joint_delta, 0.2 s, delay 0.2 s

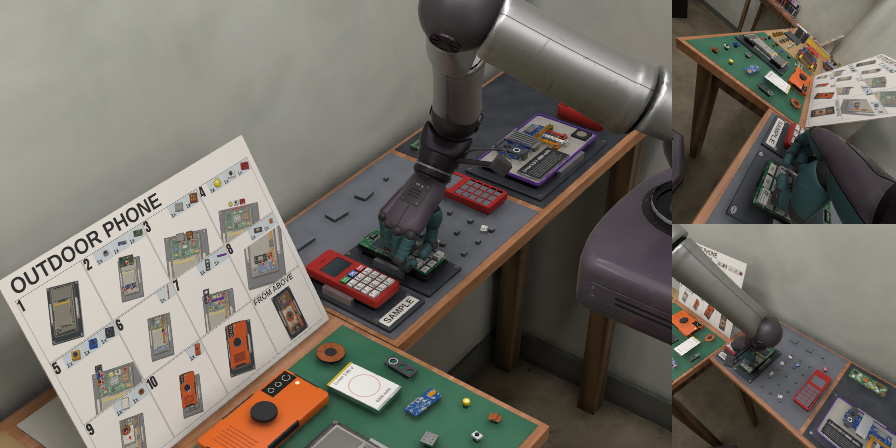R joints -30 63 -42 108 -89 -73 22, 442 82 31, 0 0 -100, 3 100 0, 4, tips 18 32 107, 18 58 108, 6 43 72, -10 40 65, -21 39 58. Torso joints 758. Base. Camera -335 1189 1071, 52 -62 -58, -78 -63 -2

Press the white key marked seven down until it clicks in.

R500500500500500500500496t500505498i501496498m500500496r500500496l501500496
